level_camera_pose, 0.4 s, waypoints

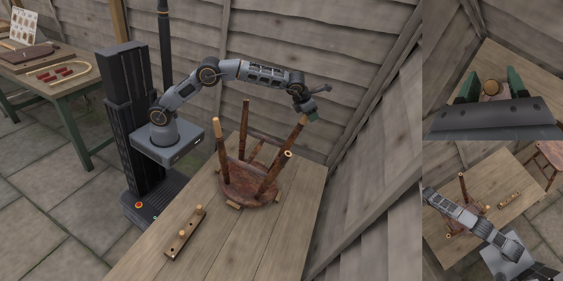R 469 511 806, 63 77 8, 16 -2 -99, 52. Base. Camera 944, 4 65 76, 100 -6 0
R617628452563577508516498401052 B500500500

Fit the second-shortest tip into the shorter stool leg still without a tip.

R604617448563577508516498401052
